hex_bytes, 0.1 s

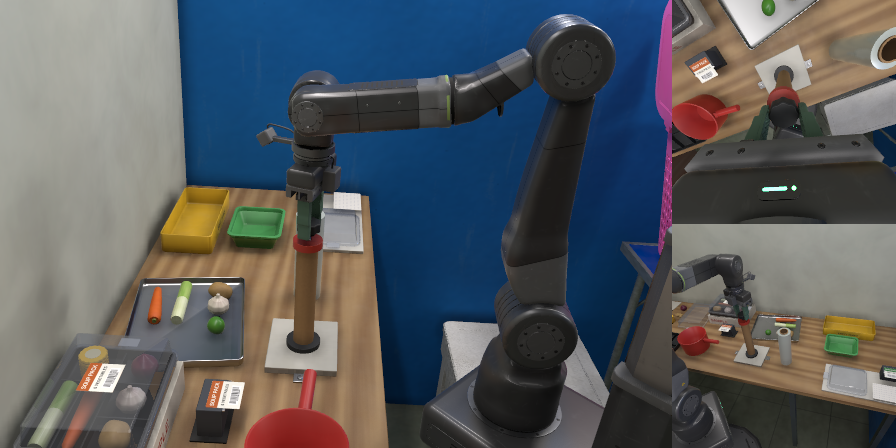R -15 499 967, 0 100 0, 33 0 94, 40. Base. Camera 762, 3 45 89, 100 -6 0

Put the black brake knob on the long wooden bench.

8027EF7BD8007FE838B94800800800
